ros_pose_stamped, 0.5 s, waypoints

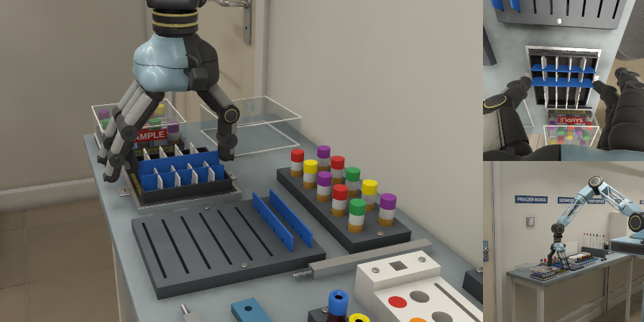R 645 172 56, -1 2 -100, -100 5 1, 118, tips 0 -73 176, 30 100 173, 0 68 179, -30 101 174. Camera 439 -536 370, 36 84 -41, 92 -39 1
pose: {position: {x: 0.6448, y: 0.1720, z: 0.0564}, orientation: {x: -0.690, y: 0.723, z: 0.011, w: 0.004}}
gripper: {position: 0.1178}
thumb: {thumb_x: 0.0000, thumb_y: -0.0734, thumb_z: 0.1759}
index: {index_x: 0.0303, index_y: 0.1003, index_z: 0.1734}
middle: {middle_x: 0.0000, middle_y: 0.0677, middle_z: 0.1787}
ring: {ring_x: -0.0303, ring_y: 0.1008, ring_z: 0.1735}

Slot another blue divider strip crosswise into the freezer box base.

pose: {position: {x: 0.6463, y: 0.1717, z: 0.0464}, orientation: {x: -0.691, y: 0.723, z: 0.011, w: 0.005}}
gripper: {position: 0.1030}
thumb: {thumb_x: 0.0000, thumb_y: -0.0685, thumb_z: 0.1773}
index: {index_x: 0.0303, index_y: 0.0999, index_z: 0.1734}
middle: {middle_x: 0.0000, middle_y: 0.0598, middle_z: 0.1794}
ring: {ring_x: -0.0303, ring_y: 0.1004, ring_z: 0.1737}
